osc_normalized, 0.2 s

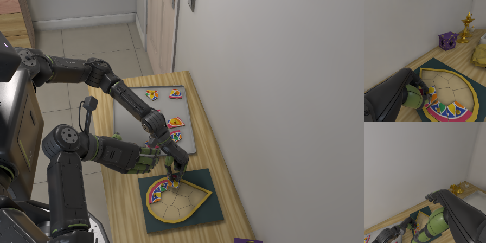R 387 -74 449, 33 65 -68, 87 -50 -6, 96, tips 15 -12 123, 21 106 124, 4 106 125, -13 107 122, -28 104 102. L 521 59 64, -11 -43 -90, -97 24 1, 0, tips 16 -36 124, 16 -56 126, 7 -44 67, -10 -41 60, -22 -40 54. Base. Camera 390 -673 1264, 12 63 -77, 99 -9 8

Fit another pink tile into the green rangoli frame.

[0.000, 0.000, 0.000, 0.000, 0.000, 0.000, -1.00, 0.000, 0.000, 0.000, 0.000, 0.000, 0.000, 0.000, 0.000, 0.000, 0.000, 0.000, 0.000, 0.000, 0.000, 0.000, 0.017, -0.031, -0.062, -0.002, -0.010, 0.006, 0.99, 0.000, 0.000, 0.000, 0.000, 0.000, 0.000, 0.000, 0.000, 0.000, 0.000, 0.000, 0.000, 0.000, 0.000, 0.000, 0.000, 0.000, 0.000]
